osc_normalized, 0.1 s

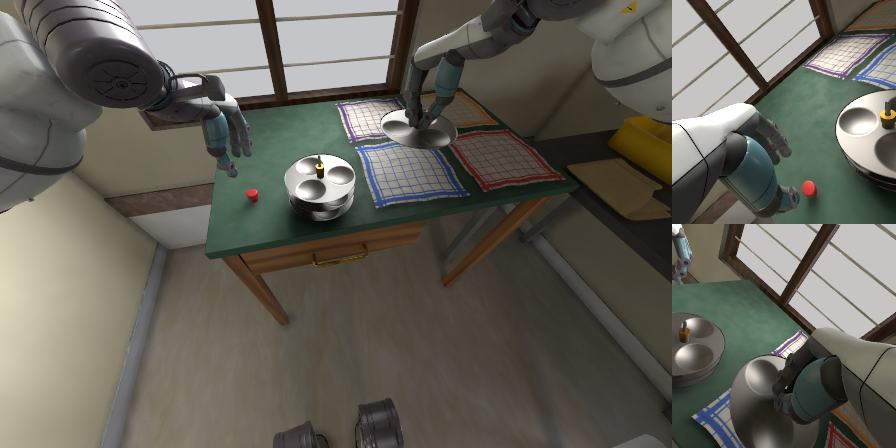R 632 -290 987, 0 0 -100, 96 26 0, 1, tips 22 49 153, 33 66 154, 9 75 154. L 670 94 931, 0 0 -100, -96 26 0, 45, tips 21 -25 153, 34 -91 154, 9 -90 155. Base. Head -14 54. Camera 247 -17 1227, 57 -14 -81, -24 -97 0

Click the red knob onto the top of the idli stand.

[0.000, 0.000, 0.000, 0.000, 0.000, 0.000, 1.00, 0.000, 0.000, 0.000, 0.000, 0.000, 0.000, 0.000, 0.000, 0.000, 0.000, 0.001, -0.095, 0.000, 0.000, 0.000, 0.25, 0.000, 0.000, 0.000, 0.000, 0.000, 0.000, 0.000, 0.000, 0.000, 0.000, 0.000, 0.000, 0.000, 0.000]
